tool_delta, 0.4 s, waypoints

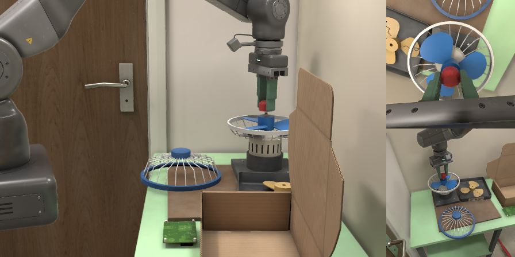R 176 230 1246, 0 100 0, -37 0 93, 32. Camera 416, 0 23 97, 100 0 0

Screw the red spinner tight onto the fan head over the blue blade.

R498499510500500501468
